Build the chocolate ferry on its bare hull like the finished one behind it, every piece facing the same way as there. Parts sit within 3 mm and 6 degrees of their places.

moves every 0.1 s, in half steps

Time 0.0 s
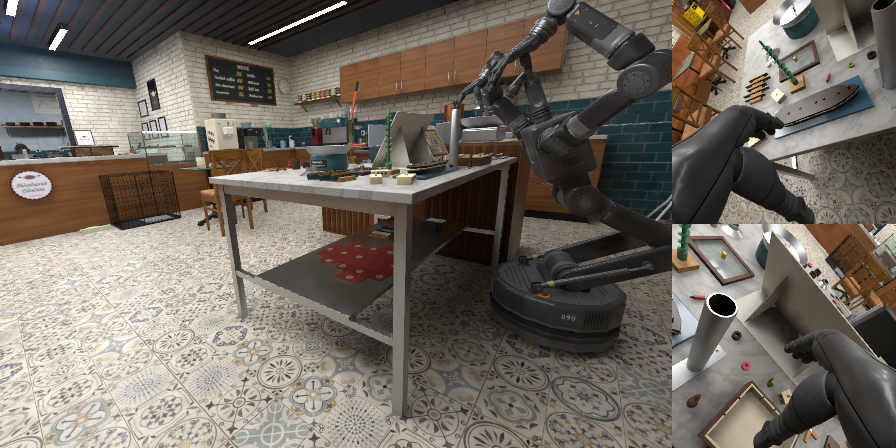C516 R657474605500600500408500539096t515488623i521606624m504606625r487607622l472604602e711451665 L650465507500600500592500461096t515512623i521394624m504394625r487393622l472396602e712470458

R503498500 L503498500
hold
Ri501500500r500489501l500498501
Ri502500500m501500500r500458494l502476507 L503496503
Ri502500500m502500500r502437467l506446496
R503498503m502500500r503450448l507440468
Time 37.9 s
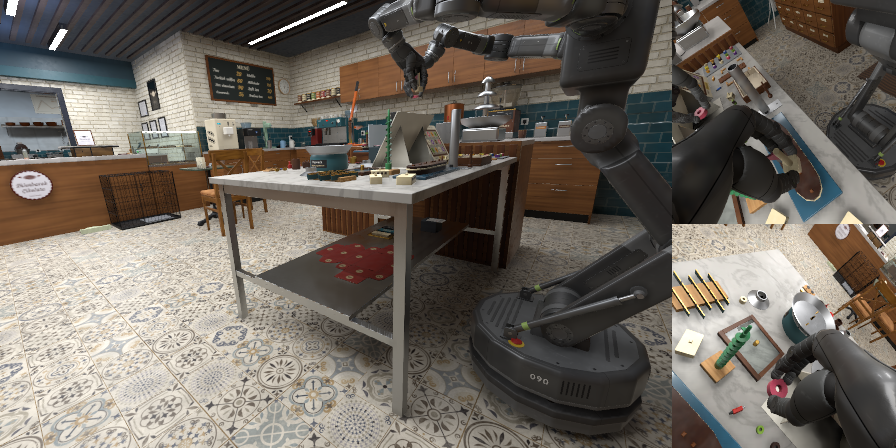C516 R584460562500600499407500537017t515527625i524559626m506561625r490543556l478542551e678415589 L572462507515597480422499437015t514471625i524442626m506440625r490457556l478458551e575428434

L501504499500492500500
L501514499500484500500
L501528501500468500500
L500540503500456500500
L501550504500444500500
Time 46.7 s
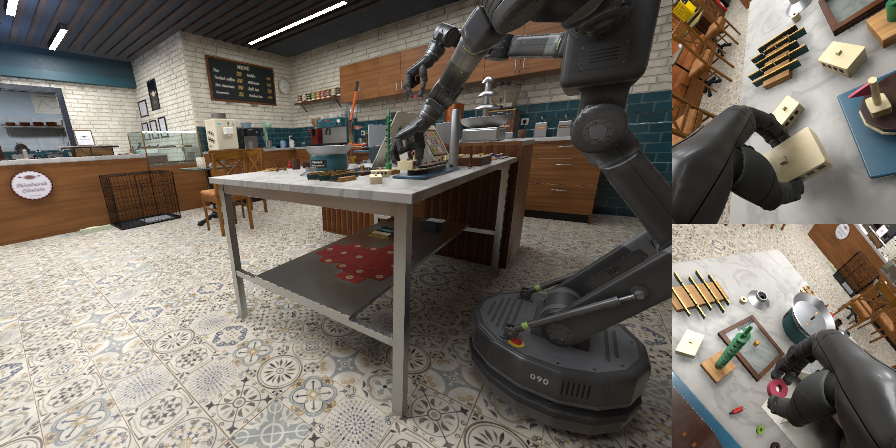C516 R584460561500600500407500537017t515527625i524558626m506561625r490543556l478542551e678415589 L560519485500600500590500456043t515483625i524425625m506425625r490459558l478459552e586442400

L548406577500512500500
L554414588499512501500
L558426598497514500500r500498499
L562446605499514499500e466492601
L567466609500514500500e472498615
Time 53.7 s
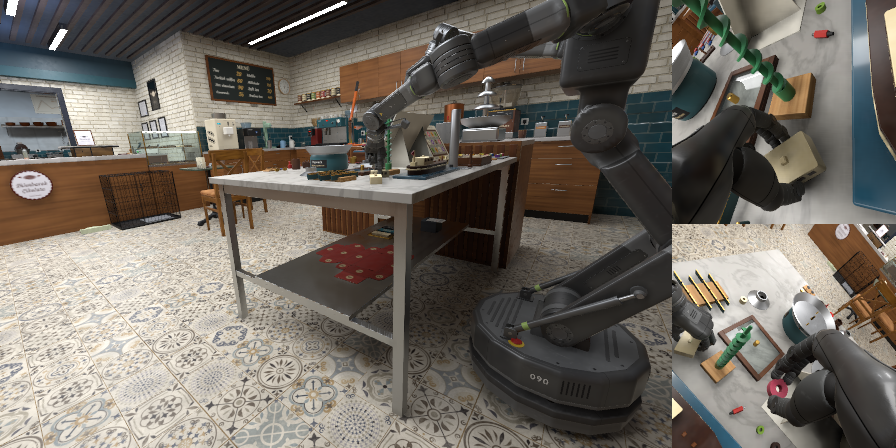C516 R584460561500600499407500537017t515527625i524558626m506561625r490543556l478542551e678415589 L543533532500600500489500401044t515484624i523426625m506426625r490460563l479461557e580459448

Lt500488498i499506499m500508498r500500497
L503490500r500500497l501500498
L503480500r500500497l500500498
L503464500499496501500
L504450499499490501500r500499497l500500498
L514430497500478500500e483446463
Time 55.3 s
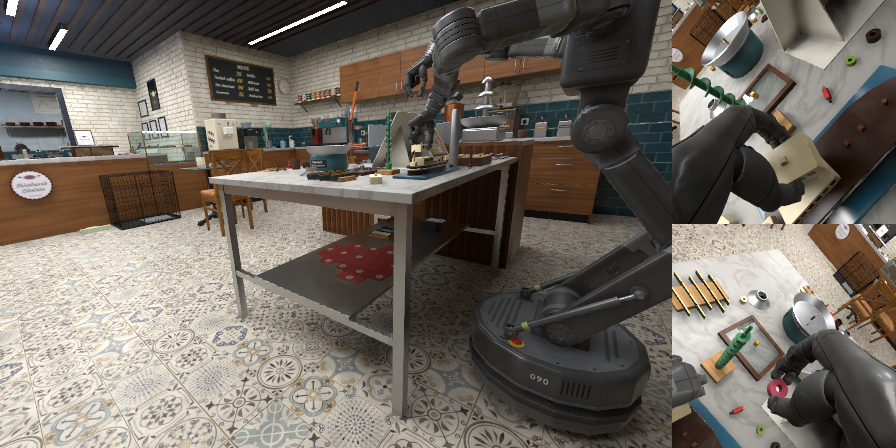C516 R584460561500600499407500537017t515527625i524558626m506561625r490543556l478542551e678415589 L587511535499600500559500419043t515484624i524426625m507426625r490458556l478459551e577450441

L584512568500458500500e526536626
L564526551500466500500e530534599
L539536529500478500500
L519532512
L503520500
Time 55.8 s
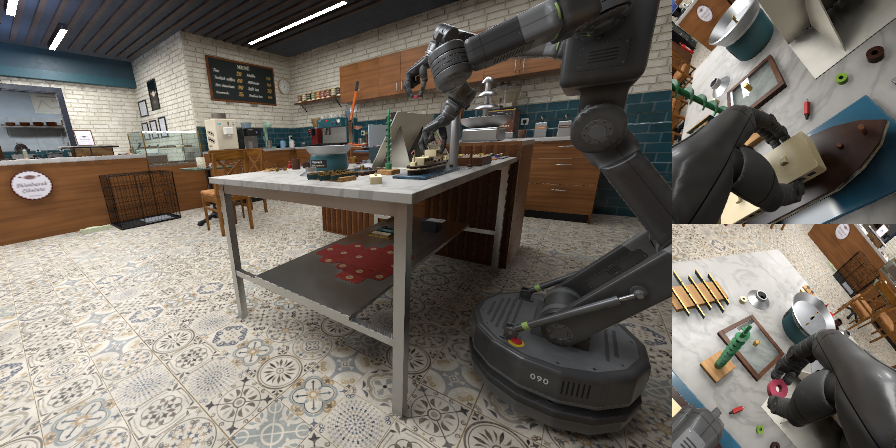C516 R584460562500600499407500537017t515527625i524558626m506561625r490543556l478542551e678415589 L600517547500600499577500436043t515484624i524426625m507426625r490458556l478459551e582458462

L500506497
hold
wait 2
L501502499
L500506497
L499510496500498500500
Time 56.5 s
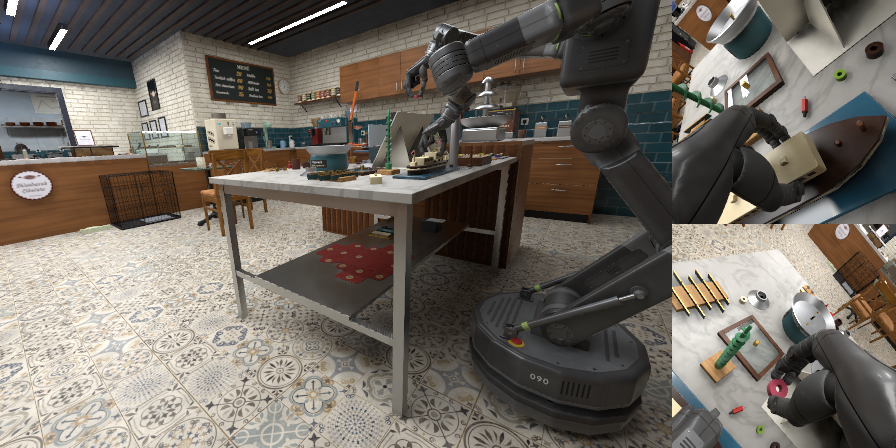C516 R584460561500600499407500537017t515527625i524558626m506561625r490543556l478542551e678415589 L600519547500600499577500436043t515484624i524426625m507426625r490458556l478459551e582459461

L500508497
L501506499
L503506500
L501506499
L501506499
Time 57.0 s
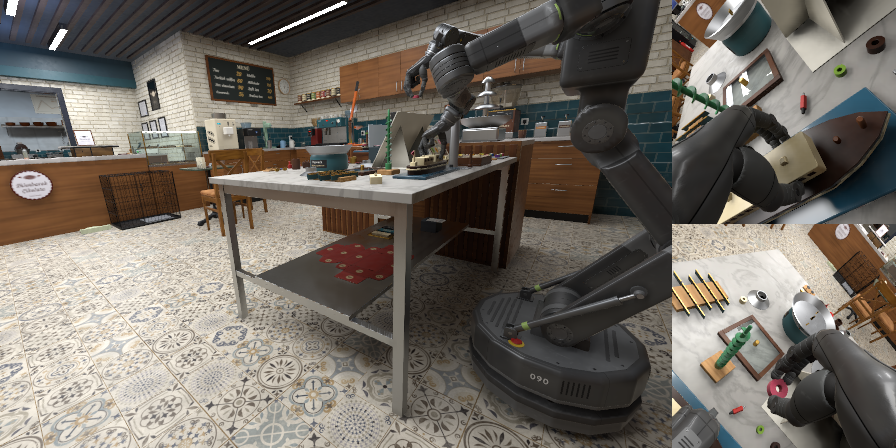C516 R584460561500600499407500537017t515527625i524558626m506561625r490543556l478542551e678415589 L600522547500600499577500436043t515484624i524426625m507426625r490458556l478459551e583460461

L501504499
hold
L503500500
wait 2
Lt501488499
Lt501494500i500502500m500503500
L501498499t500501500i500499500m500499500
hold
L501498499t500501500i500498500m500498500
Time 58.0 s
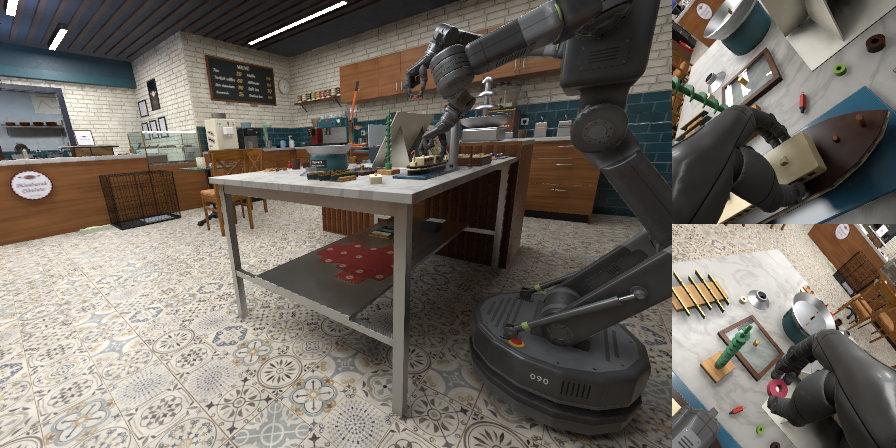C516 R584460561500600499407500537017t515527625i524558626m506561625r490543556l478542551e678415589 L600522547500600499577500436046t515486624i524425625m507425625r490458556l478459551e583461461

L501490499t500502500i500498500m500498500
L501480499t500503500i500497500m500497500
L500464500t500504500i500495500m500494500r500502503l500501503
L500452497501502501500t500501500i500495500r500502506e489472497
L488432483501508501500r500501505l501502504e480458478
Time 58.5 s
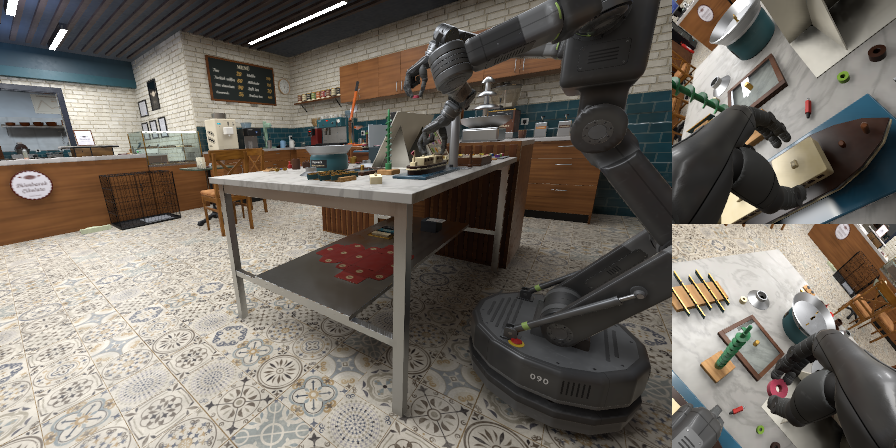C516 R584460561500600499407500537017t515527625i524558626m506561625r490543556l478542551e678415589 L599515546499600500576501436056t515489624i524419625m507418625r490460560l478460554e582458461

L474422466500514500500r500500503l501501504e471448447
L453430443500520500500r500500502l501501504e469450411
R503500497 L435446423500522500500r500500502l500500504e474456383
R510512498500504500500 L424462409500524500500r500500502l500500502e484460364
R518524501500510500500 L422466411501522499500r500500502l500500501e497460369
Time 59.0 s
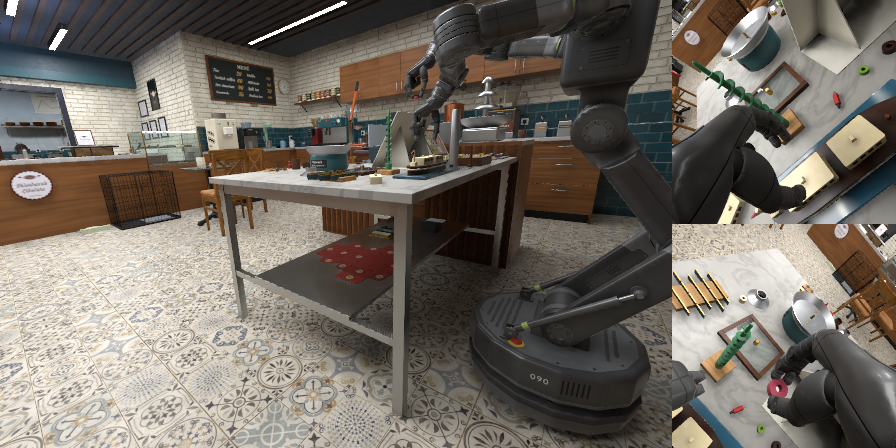C516 R585461561500600499408500538017t515527625i524558626m506561625r490543556l478542551e678415589 L585501529499600500564501423056t515489624i524418625m507418625r490459564l479461559e576447438

R535552504500518500500 L424470412500522497500r500500502
R550574506500524500500 L430474418499520499500
R562594508500530500500 L442486430500518500500r500500501
R569604509499534501500 L455502445500514500500
R572610509499536501500 L474514466500510500500
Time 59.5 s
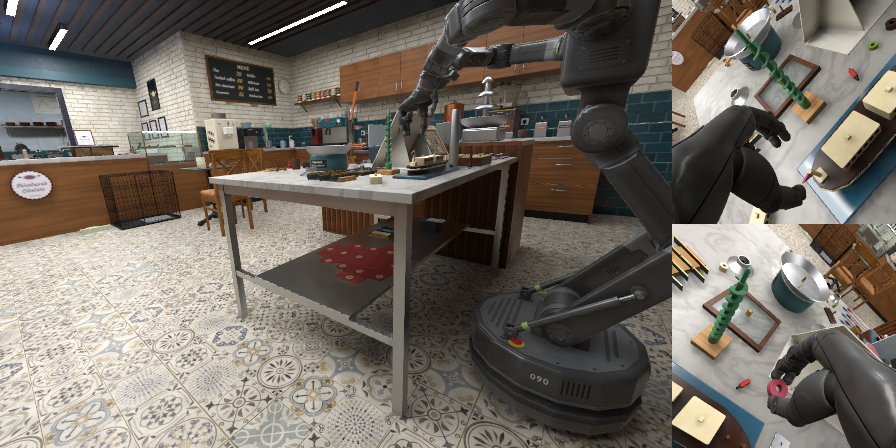C516 R598483563499600499419500559017t515527625i524558626m506561625r490543556l478542551e683422594 L570498511500600501552501414056t515489624i524418625m507418625r490460566l479461559e580440413

R574612507500536500500 L487520485
R571610507500534500500 L499514496
R567604506500534500500
R555594506500530500500
R541578504500524500500
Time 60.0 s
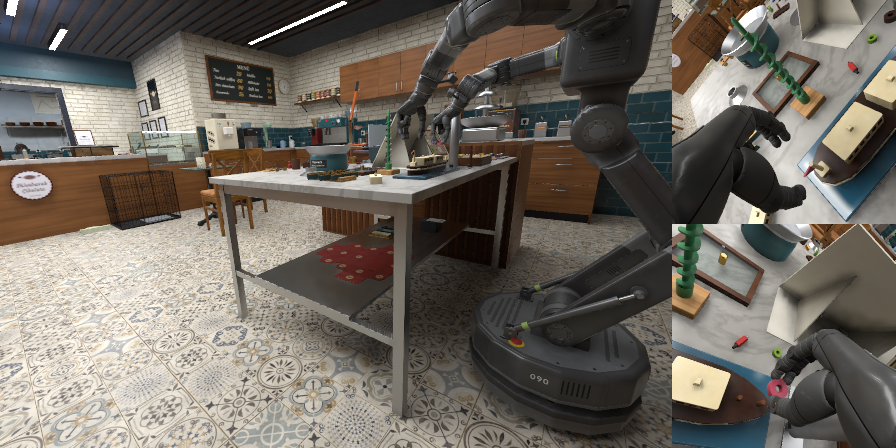C516 R613509565499600499439500579017t515527625i524558626m506561625r490543556l478542551e686437597 L569501510500600501551500414056t515489624i524418625m507418625r490460566l479461559e581441410

R523558503
R510540501
R503518500
R503506500
L503498500
R503498500500502500500
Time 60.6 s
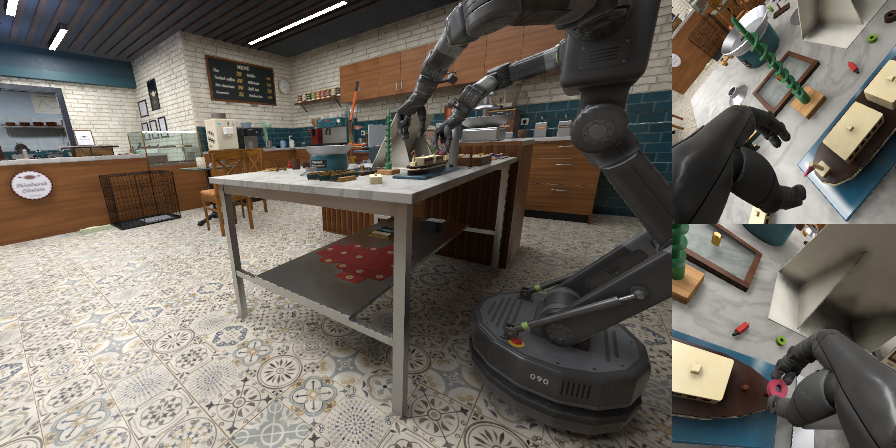C516 R615516565499600499442500581017t515527625i524558626m506561625r490543556l478542551e686442596 L569501510500600501551500414056t515489624i524418625m507418625r490460566l479461559e581441410

hold
hold
R503500500499500501500
R504504501497500503500
R506508500496500504500
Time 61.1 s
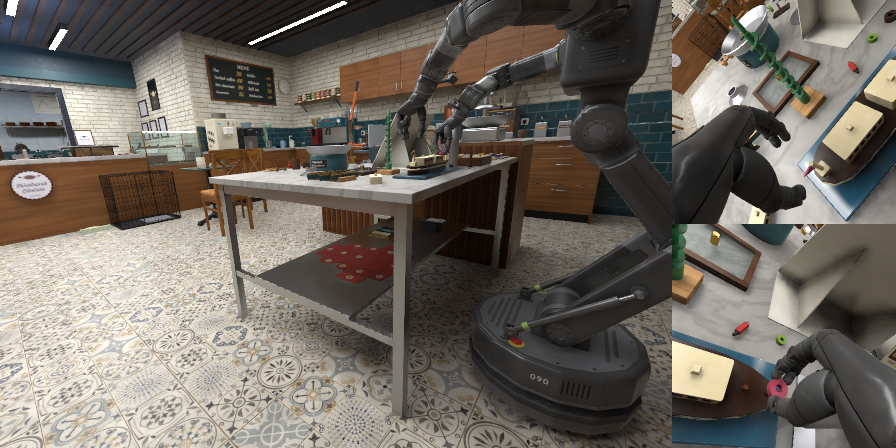C516 R615517565498600498442500582017t515527625i524558626m506561625r490543556l478542551e686443596 L569501510500600501551500414056t515489624i524418625m507418625r490460566l479461559e581441410

R506510500
R503510500
R503510500
R501510499
R503510500
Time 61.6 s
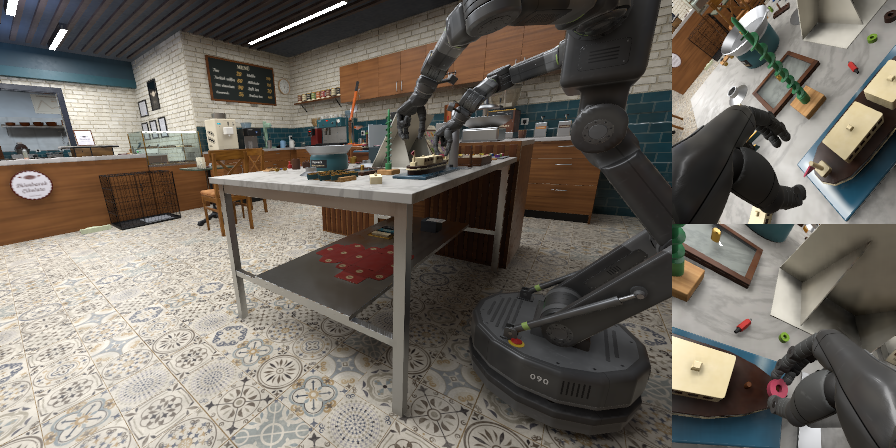C516 R615520565497600497442501582017t515527625i524558626m506561625r490543556l478542551e687445596 L569501510500600501551500414056t515489624i524418625m507418625r490460566l479461559e581441410

R503510500
R503510500
R503510500
R503510500
R503510500
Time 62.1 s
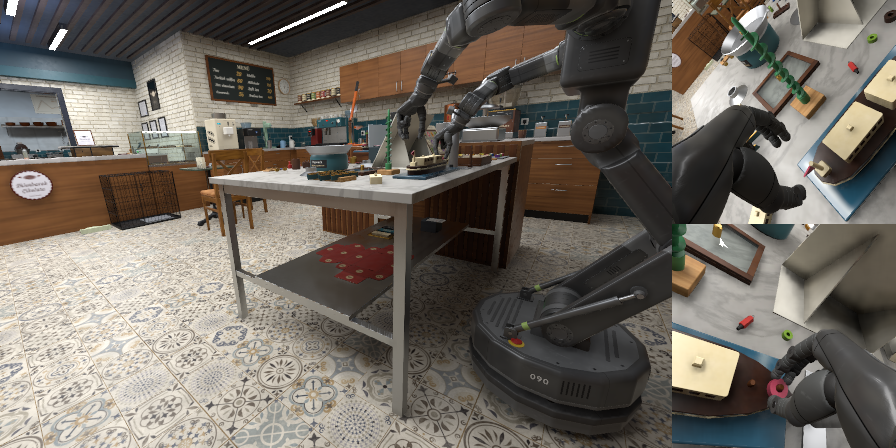C516 R615523565497600497442501582017t515527625i524558626m506561625r490543556l478542551e687446596 L569501510500600501551500414056t515489624i524418625m507418625r490460566l479461559e581441410

R503506500
R503502500
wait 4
R503500500
hold
hold
Rt501507499i499496499m500497499
Rt500501500i500499500m500499500
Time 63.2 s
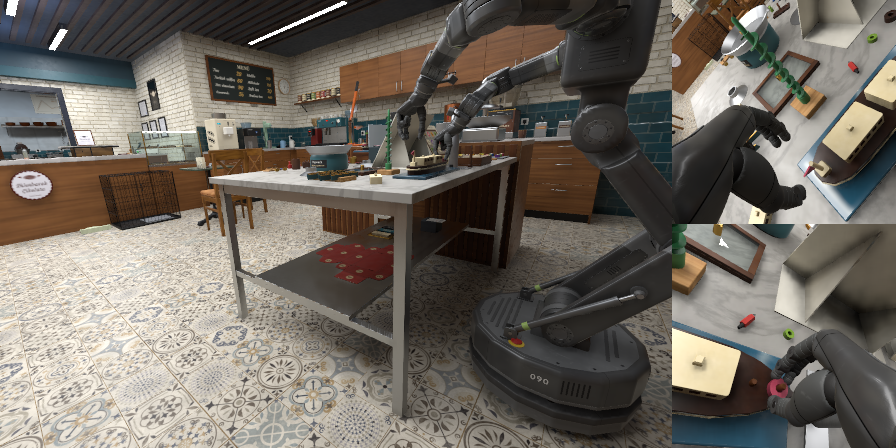C516 R615523565497600497442501582018t515527625i524558626m506561625r490543556l478542551e687447596 L569501510500600501551500414056t515489624i524418625m507418625r490460566l479461559e581441410

R503498500t500499500i500501500m500501500
Rt500499500i500502500m500502500
R503490500t500498500i500503500m500503500
R503478500t500498500i500503500m500503500
R504456501501502501500t501494499i500511499m500507500r500499502l500499501
R504438501500506500500t501490499i499515499m500512500r500498506l501498505
